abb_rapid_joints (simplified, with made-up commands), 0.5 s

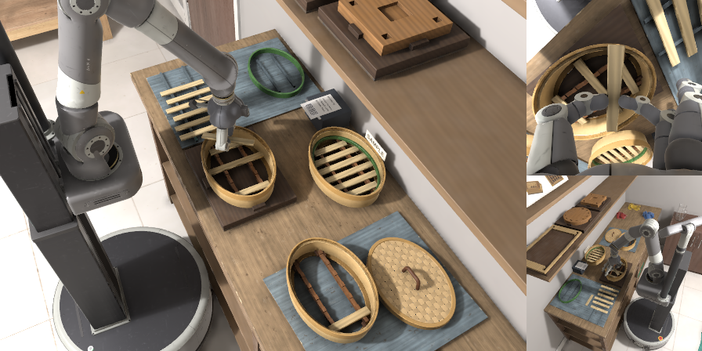R joints -20 10 -22 133 -1 43 -77, 440 4 951, 3 4 -100, 56 83 5, 14, tips 0 -21 158, 30 108 169, 0 17 160, -30 108 169. Torso joints 752. Base. Camera 148 -1014 2134, 23 57 -79, 93 -37 0
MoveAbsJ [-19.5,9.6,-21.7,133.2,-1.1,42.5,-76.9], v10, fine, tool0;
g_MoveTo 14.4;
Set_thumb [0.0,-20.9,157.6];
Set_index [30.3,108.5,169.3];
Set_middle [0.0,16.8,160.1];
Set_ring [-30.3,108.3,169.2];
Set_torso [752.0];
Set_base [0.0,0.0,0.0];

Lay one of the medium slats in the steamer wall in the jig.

MoveAbsJ [-5.1,15.8,-21.7,128.9,1.0,43.0,-126.7], v300, fine, tool0;
g_MoveTo 0.1;
Set_thumb [0.0,-19.0,156.8];
Set_index [30.3,108.4,169.4];
Set_middle [0.0,13.4,158.3];
Set_ring [-30.3,108.1,169.4];
Set_base [0.3,0.0,0.0];
